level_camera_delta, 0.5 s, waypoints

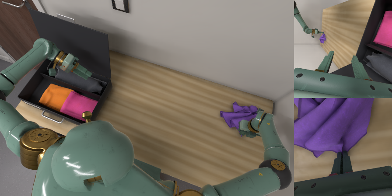R 531 1024 266, 1 100 0, 96 -1 -28, 3. L -272 817 489, 76 57 -30, -53 82 21, 50. Base. Camera 1838, 2 91 41, 100 -2 0

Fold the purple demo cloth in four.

R499492501499498500497 L501500500 B500500500
